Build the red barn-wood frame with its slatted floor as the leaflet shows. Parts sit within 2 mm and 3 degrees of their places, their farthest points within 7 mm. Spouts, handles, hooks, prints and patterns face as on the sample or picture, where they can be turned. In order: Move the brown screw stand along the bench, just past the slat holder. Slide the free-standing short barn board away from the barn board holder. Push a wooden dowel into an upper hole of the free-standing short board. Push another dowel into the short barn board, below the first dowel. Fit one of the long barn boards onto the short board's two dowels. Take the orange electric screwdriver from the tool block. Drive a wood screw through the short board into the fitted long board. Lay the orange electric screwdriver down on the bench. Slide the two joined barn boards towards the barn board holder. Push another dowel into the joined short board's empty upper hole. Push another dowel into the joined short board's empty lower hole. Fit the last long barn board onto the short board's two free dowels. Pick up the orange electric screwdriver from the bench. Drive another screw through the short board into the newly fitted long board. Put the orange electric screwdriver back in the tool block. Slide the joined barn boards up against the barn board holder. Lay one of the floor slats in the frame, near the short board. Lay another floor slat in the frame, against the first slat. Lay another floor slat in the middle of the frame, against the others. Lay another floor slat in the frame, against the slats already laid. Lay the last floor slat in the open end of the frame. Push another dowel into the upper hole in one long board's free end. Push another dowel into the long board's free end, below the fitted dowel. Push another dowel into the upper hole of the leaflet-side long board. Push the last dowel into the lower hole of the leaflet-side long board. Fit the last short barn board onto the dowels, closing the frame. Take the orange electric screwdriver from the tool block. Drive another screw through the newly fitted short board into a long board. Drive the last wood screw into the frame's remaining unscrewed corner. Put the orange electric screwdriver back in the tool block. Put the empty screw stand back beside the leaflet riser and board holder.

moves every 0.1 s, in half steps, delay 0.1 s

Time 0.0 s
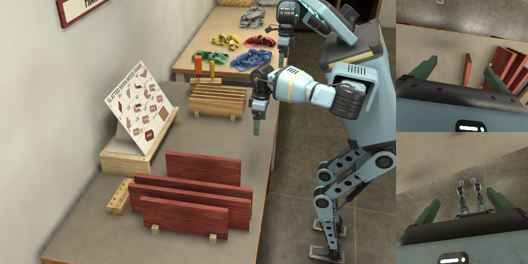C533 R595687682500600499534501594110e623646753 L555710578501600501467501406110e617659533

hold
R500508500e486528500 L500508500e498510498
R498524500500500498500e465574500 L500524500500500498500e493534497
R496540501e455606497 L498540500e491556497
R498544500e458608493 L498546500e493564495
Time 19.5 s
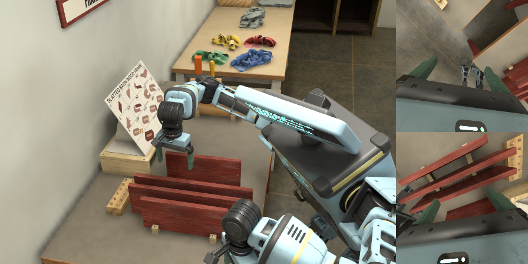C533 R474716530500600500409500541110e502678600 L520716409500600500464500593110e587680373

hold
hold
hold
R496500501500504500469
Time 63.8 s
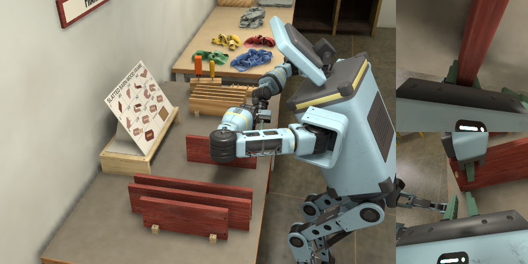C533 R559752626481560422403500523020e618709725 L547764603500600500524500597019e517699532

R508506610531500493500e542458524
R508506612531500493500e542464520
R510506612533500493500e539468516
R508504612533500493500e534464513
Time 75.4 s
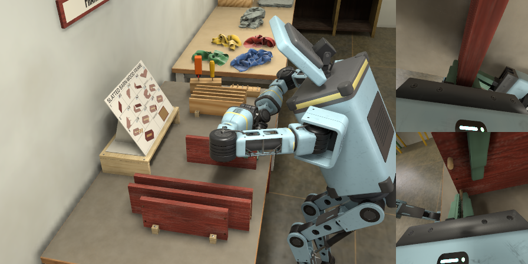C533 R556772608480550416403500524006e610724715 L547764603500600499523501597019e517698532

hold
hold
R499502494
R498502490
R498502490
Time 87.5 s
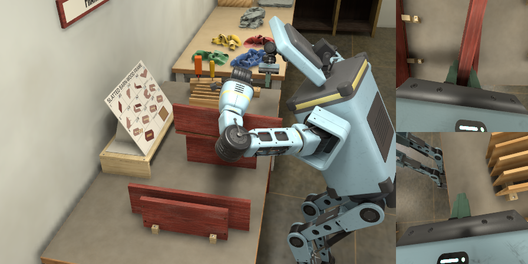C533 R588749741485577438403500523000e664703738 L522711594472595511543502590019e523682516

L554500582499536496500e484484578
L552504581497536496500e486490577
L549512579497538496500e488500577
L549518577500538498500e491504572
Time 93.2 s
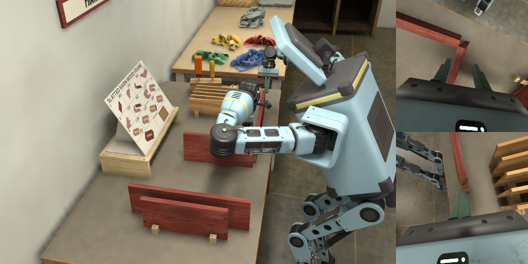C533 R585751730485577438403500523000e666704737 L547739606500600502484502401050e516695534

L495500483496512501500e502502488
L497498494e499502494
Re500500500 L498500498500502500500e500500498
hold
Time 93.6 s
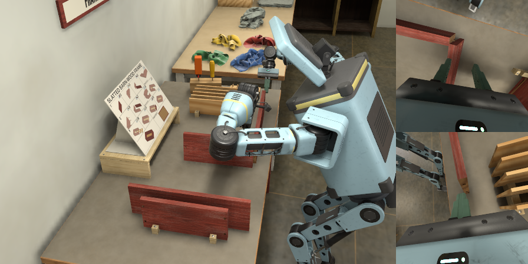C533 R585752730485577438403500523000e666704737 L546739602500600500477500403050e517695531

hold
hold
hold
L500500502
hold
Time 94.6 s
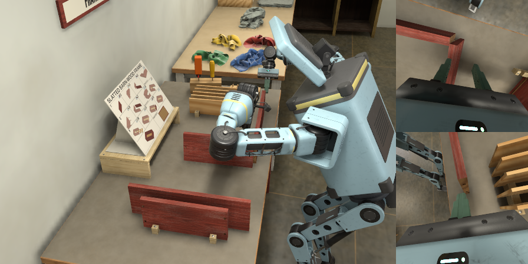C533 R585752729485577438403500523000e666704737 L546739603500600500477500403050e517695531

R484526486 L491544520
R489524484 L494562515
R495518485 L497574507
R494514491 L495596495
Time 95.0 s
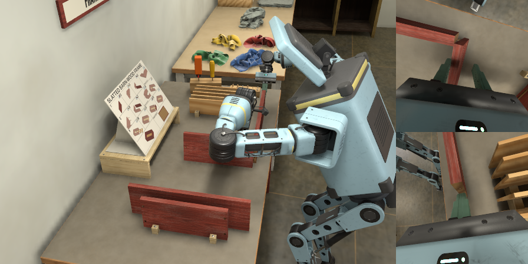C533 R582757727486577437403500522000e663706737 L544746607500600502476502403050e516700534

R494498499 L494502501500500500500
hold
R498494500 L498504500
hold
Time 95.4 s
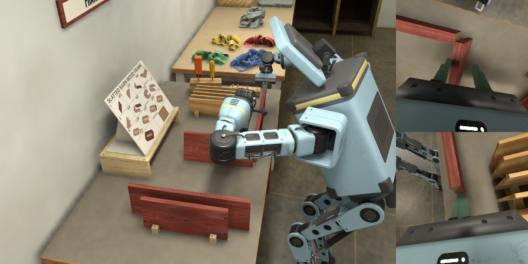C533 R582757727486577438403500523000e663706738 L544746608501600506476506403050e516701533

hold
L498496500
L500492502498500500500
L503490506492500501500
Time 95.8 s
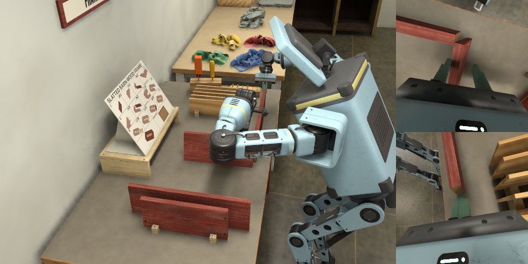C533 R582757727486577438403500523000e663706737 L544747608500600504476504403050e516700534

L504492510484500503500
L504496513477500506500
L506502513471498507500e499470571
L506514509474498504500e504468560
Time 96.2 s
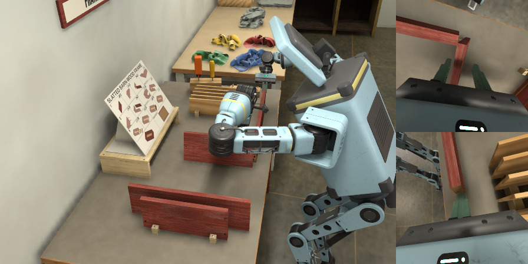C533 R582757727486577438403500523000e663706737 L545745610498600493476493403050e516698543

L503524504482500503500e502486536
L499538496490500502500e501508518
L498546490
L498550488
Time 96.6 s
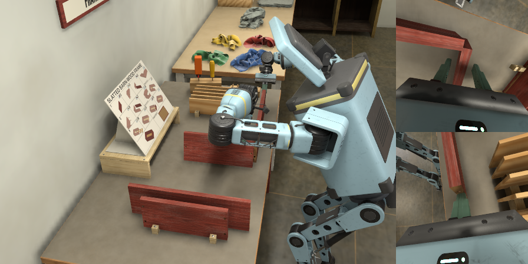C533 R582757727486577437403500523000e663707738 L545750611495597478478478405050e516695552

L498552488
L496544490
L497536492
L499526496
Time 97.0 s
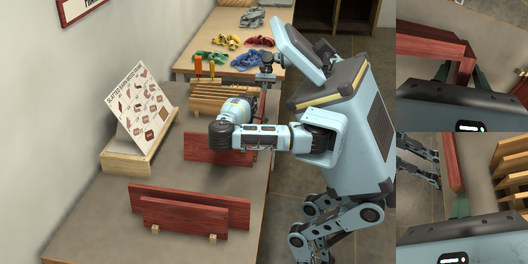C533 R582757727486577437403500523000e663706737 L545761609495598478478478405050e516701550

L500514498
L500506498
hold
hold
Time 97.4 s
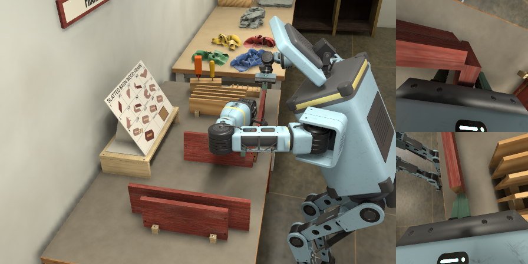C533 R582757727486577437403500523000e663706737 L545764608495598479478478405050e516703549

L500500500500500500460
L500500500500500500460
L500500500500500500460
L500500500500500500464
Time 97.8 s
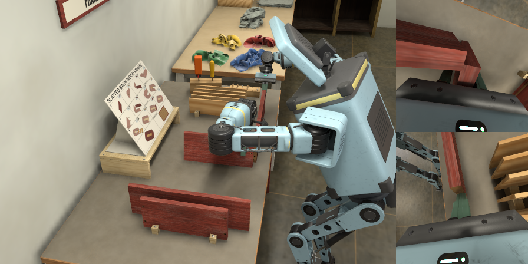C533 R582757727486577437403500523000e663706737 L545764608495598479478478405029e516703549

hold
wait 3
R500504500
R502508500 L500500498502500500500
R502510500 L499500496506500499500
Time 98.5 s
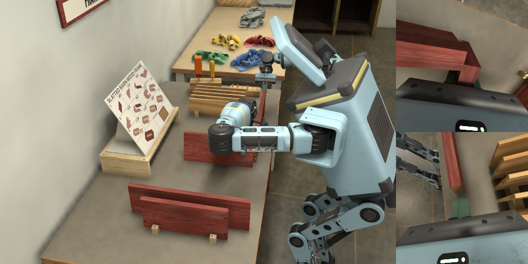C533 R582757727486577437403500523000e663706737 L545765608495598479477478405019e516703549

R502508500 L499500494510500498500
L497500492512500498500
L496500490514500498500
L496500490514500498500
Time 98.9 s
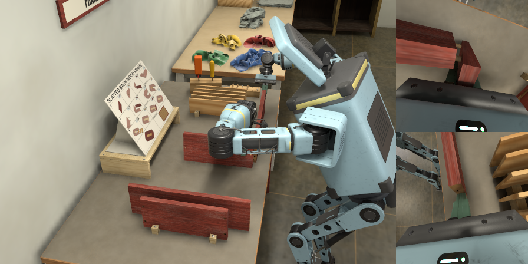C533 R582759727486577437403500523000e663707737 L544764607497599485477485404019e516704543

L496500490512500498500
L499500492512500498500
L501500492510500498500
L507500493506500499500
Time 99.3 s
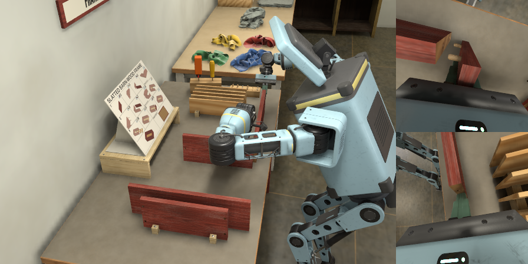C533 R582759727486577437403500523000e663707737 L544765605499600496476496403019e516705535

L511498494
L514498498
L512498498
L508498499
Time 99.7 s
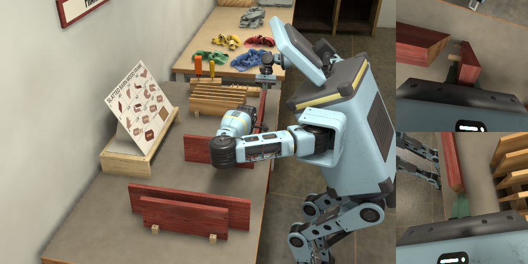C533 R582759727486577437403500523000e663707737 L546765604501600499477499403019e517705532

L506498499
hold
hold
hold
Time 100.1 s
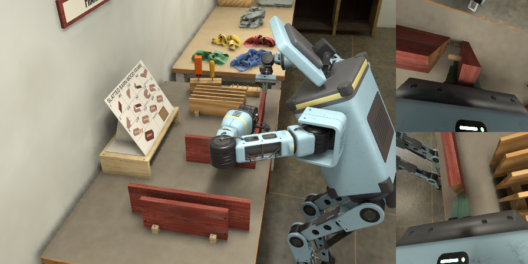C533 R582759727486577438403500523000e663707737 L547765604501600498477499403019e517705533

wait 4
R500500498
R499500496
R499500494
R498500488
R497500484
R497500482
R495500483
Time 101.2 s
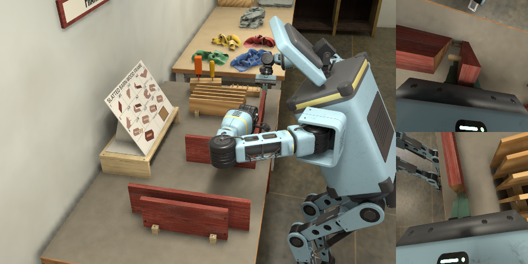C533 R582759725486577438403500523000e663707737 L547765604501600498477499403019e517705533

R495500483
R495500483
R497500484
R498500486
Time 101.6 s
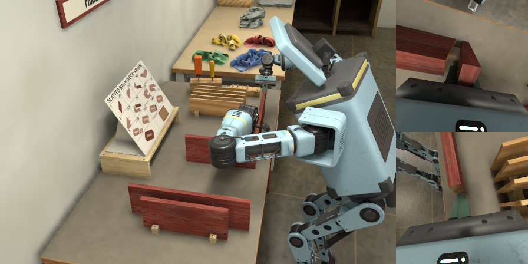C533 R581759723486577438403500523000e663707737 L547765604501600498477499403019e517705533

hold
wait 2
R498500490
R498500488 L501498504
R495500485 L501498506
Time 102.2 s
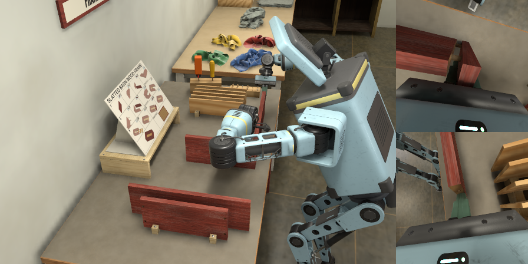C533 R581759722486577438403500523000e663707737 L547765603501600498476499403019e517705532

R495500483
R494500479 L501498508
R494500475 L502498510
R494500473 L502498512
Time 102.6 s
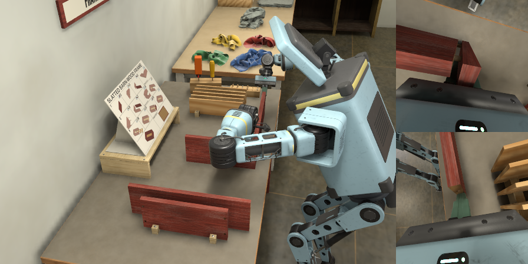C533 R581759721485578439403500523000e664707737 L547765603501600499477499403019e517706533

R493500469 L504498513
R492500465 L505498515
R490500463 L505498515e498492523
R490500461 L505496517
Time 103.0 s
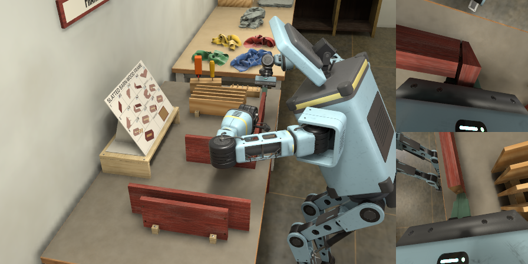C533 R581759720485579440403500524000e664707737 L547765604501600499477499403019e517706533

R489502459 L505496519
hold
R490500461
hold
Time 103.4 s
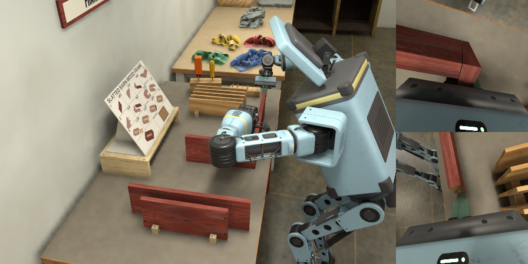C533 R580759719485579441403500524000e664707737 L547765604501600499476499403019e517705533

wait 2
R490502465 L505496517
R493502469 L505496515
R494500475 L504498510
R495498485 L501498506
R499498494 L500498502
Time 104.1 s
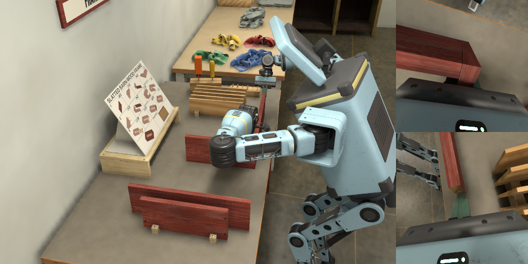C533 R580759719486579440403500524000e664707737 L547765603501600499477499403019e517705533

R503492508 L500498502500500502531
R506472521 L500498500
R507450529e504480501 L500498498
R506430525e502474502 L500492498
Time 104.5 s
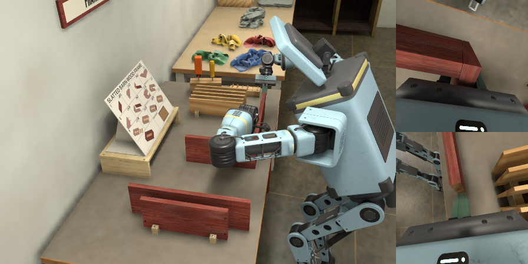C533 R581756721486577438403500522000e664706737 L547764604500600499477499403043e517705533

R503420516e504478499 L500482500
R501430508e500480500 L500464500
R500454502 L502448500
R500478500 L502432500
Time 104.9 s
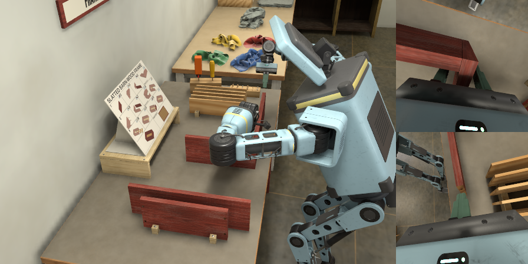C533 R582740725485577438403500523000e664701738 L547760604500600499477499403050e517702533

L500420500
R500500500 L500422500500500498500e502456498
L500432500e502462500
Re502496500 L500460500e502476502
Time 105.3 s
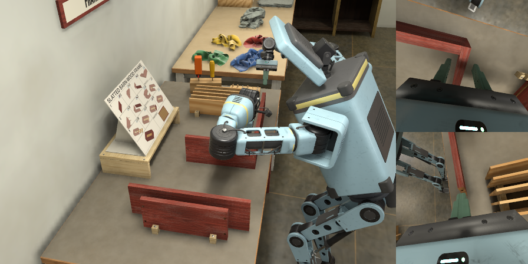C533 R582737725486577437403500523000e664701738 L547744603500600499477499403050e517694533

L502486502
L500500500
hold
hold
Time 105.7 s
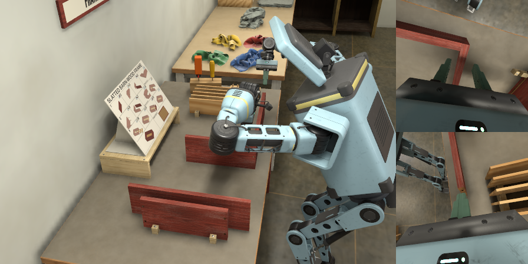C533 R582737725486577437403500523000e664700738 L547739603500600499477499403050e517691533

B501498499
B503495499
B505491498
B507487497
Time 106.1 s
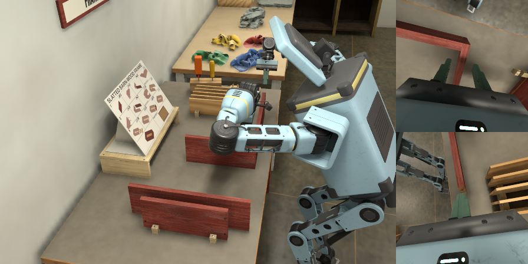C533 R582737726485577438403500523000e664700739 L547739604500600499477499403050e517691534

B509484496
B511481495
B513477494
B514474493
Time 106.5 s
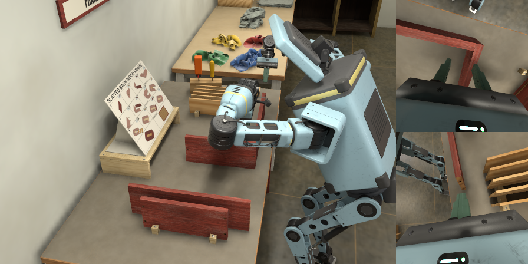C533 R584737734485577438403500524000e666700746 L547739613500600499475499403050e516691543

B515472493
B517470493
B518468492
B519466491
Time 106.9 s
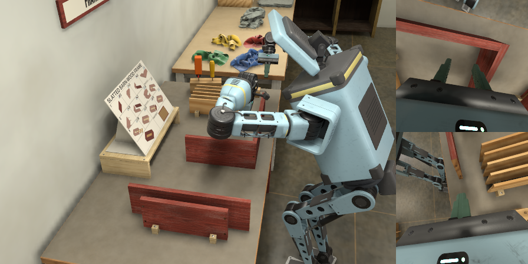C533 R587737750483577438403500526000e669700760 L548739630500600499473499404050e516691560

B520464491
B521462491
B521462490
B521462490
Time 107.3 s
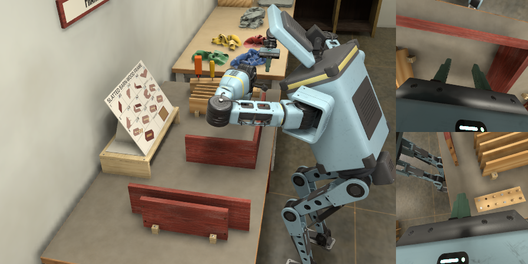C533 R592737770482577439404500529000e674700777 L549739650500600499471499404050e515691582

B521462490
B520462491
B520462491
B520464491
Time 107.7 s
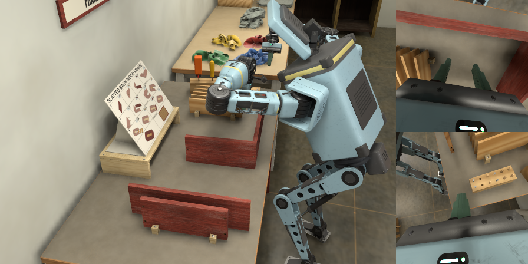C533 R598737790480577439405500532000e680700796 L552739673500600499468499405050e515691605

B520465491
B519466491
B517469492
B516471493
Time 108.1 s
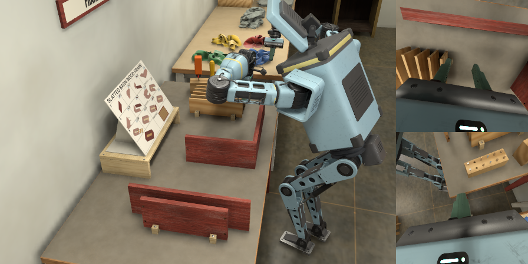C533 R603737807478577440406500534000e686700812 L554739691500600499466499406050e516691627

B515473493
B513477494
B512479495
B510482495
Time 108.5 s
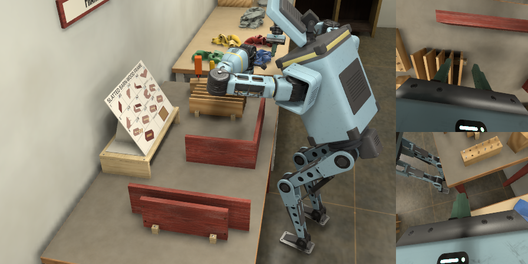C533 R608737824477577440407500536000e691700825 L557739709500600498463498407050e517691643

B508486496
B506490497
L500500498 B504493499
hold
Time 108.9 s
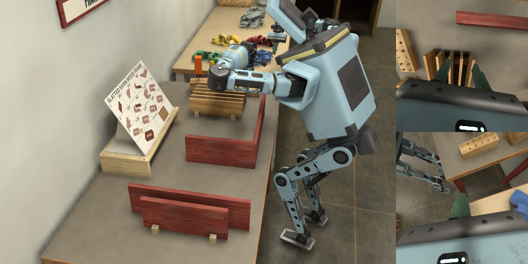C533 R611737832476577440407500537000e694700832 L558739718500600498462498407050e517691652

hold
hold
hold
hold
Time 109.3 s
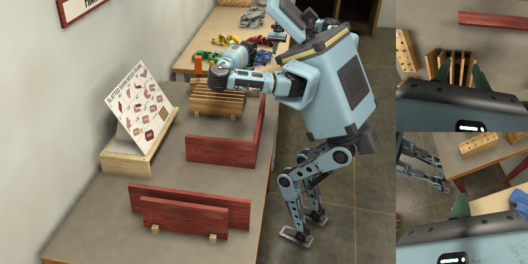C533 R611737833476577440407500537000e694700833 L558739718500600499462499407050e518691653

L498498502500496500527
L497496505502490500500
L491492508502482500500
L488488512504476499500
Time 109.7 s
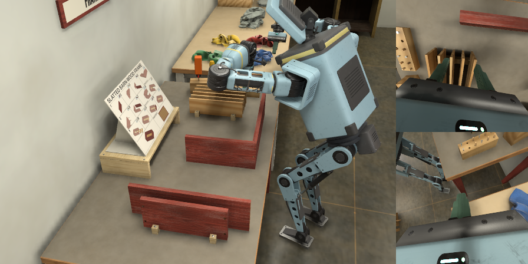C533 R611737833476577440407500537000e694700833 L558738719500600499465499406067e518691653

L484484517504468499500
L483482517504464499500
L483482519506462499500
L483482519506462499500
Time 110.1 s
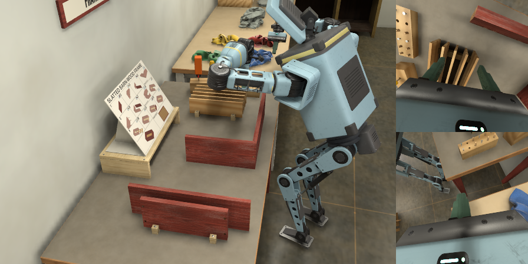C533 R611737833476577440407500537000e694700833 L555735722500600502488502401077e518689653

L483482517506462499500
L483482517506464497500e501488496
L483482517506464497500e501488496
L483484517506464497500e502490500
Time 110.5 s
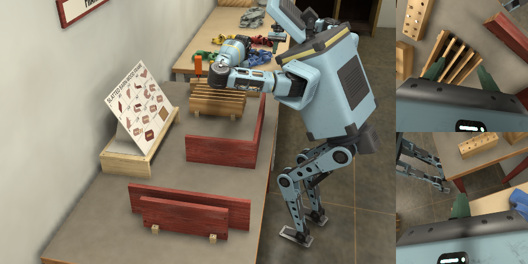C533 R611737833476577440407500537000e694700833 L551731726501600506517506402077e518687653

L483484519506462497500e502488500
L483480519505462495500
L483482517505464495500
L483482519505464495500
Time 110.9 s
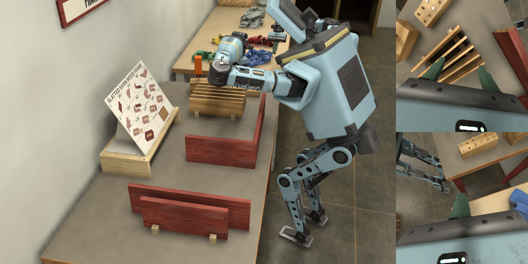C533 R611737833476577440407500537000e694700833 L547727730501599511544509411077e519685653

L483482519505464495500
L483482519505464495500
L483484517505462495500
L483484517505462495500
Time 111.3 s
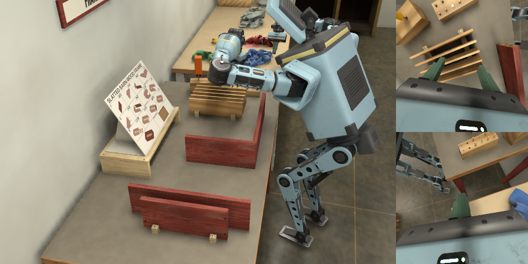C533 R611737833476577440407500537000e694700833 L543723734501599515568510427077e519683654

L483484519505464493500
L483486519505464493500
L481490519505464493500
L481492519505464493500e502490502
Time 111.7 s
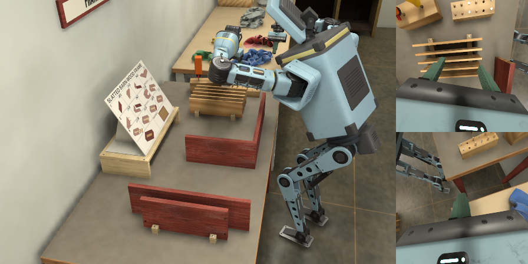C533 R611737833476577440407500537000e694700833 L539720738501598519586509450077e519682655

L479494522505464491500
L479494522505464491500
L479498522505464491500
L479500522507464491500
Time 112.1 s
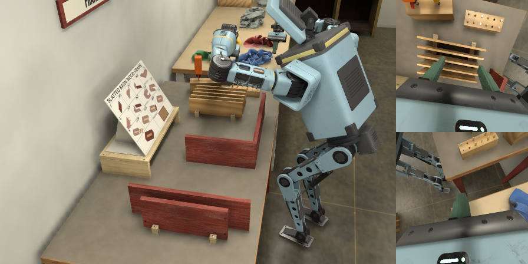C533 R611737833476577440407500537000e694700833 L535719743501598522597504476077e520681656

L477500522507464491500
L477500522505464491500
L479500522505464491500
L479500522506464489500
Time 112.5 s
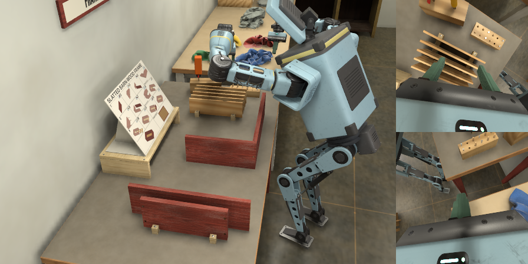C533 R611737833476577440407500537000e694700833 L530718748501596526600498504077e519682658

L479500522506464489500
L477500522504464489500
L477498522504464489500
L479498522506464487500
